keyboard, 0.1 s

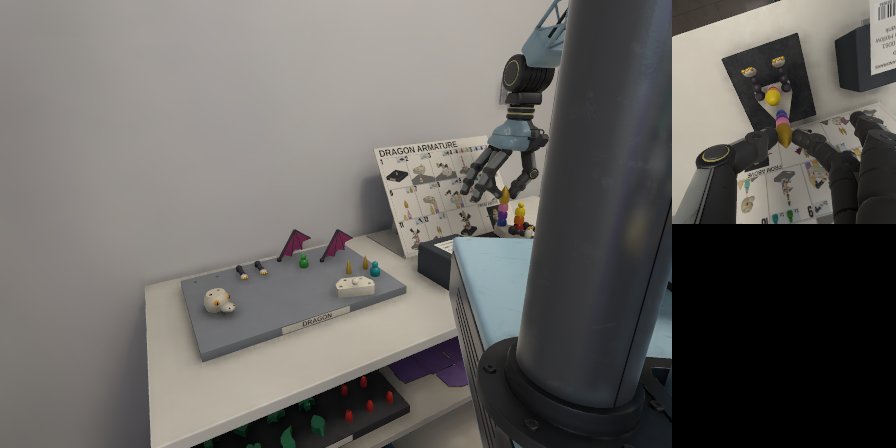R 424 252 912, -7 100 0, -99 -7 -14, 15, tips 0 -19 174, 30 95 177, 0 19 176, -30 95 176. Camera 409, -1 34 94, 100 4 0

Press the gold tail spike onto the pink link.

> r3 w1 x15 thumb 0 -18 8 middle 0 29 16
